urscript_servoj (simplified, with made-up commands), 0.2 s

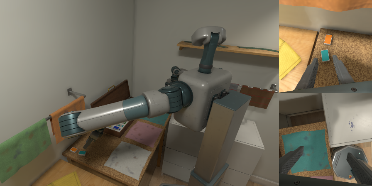R joints 42 59 -42 122 72 -105 -47, 483 -358 216, 0 0 -100, -99 -14 0, 128. L joints 72 67 -111 118 31 -73 118, 522 485 94, 38 37 -85, 71 -70 1, 43. Torso joints 882. Base. Camera -319 782 910, 66 -60 -44, -65 -75 4
right: servoj([0.7283, 1.0237, -0.7393, 2.1324, 1.2558, -1.8281, -0.8177])
right: rq_move(0)
left: servoj([1.2531, 1.1694, -1.9413, 2.0626, 0.5325, -1.2705, 2.0606])
left: rq_move(169)
set_torso([0.882])
set_base([0.000, 0.000, 0.0000])

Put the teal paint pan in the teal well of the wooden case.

right: servoj([0.7284, 1.0232, -0.7399, 2.1311, 1.2549, -1.8281, -0.8185])
left: servoj([1.2112, 1.1400, -1.9484, 1.9168, 0.5205, -1.1576, 2.0431])
set_base([0.000, 0.000, -0.0002])
